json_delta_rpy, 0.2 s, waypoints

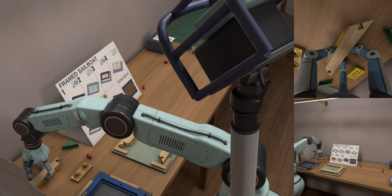R 662 141 23, 0 0 -100, 100 -4 0, 42, tips 0 -30 146, 25 15 146, -24 15 146. Base. Camera -110 740 1021, 38 -71 -59, -88 -47 0

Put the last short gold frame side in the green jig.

{"arm": {"position": {"x": -0.1, "y": 0.1, "z": -0.2}, "grip": 0.17, "thumb": {"thumb_x": 0.0, "thumb_y": 5.2, "thumb_z": -1.9}, "index": {"index_x": -5.2, "index_y": -3.6, "index_z": -1.6}, "middle": {"middle_x": 4.5, "middle_y": -3.5, "middle_z": -1.8}}, "base": {"forward": -0.1, "left": -0.1, "turn_left": 0.0}}
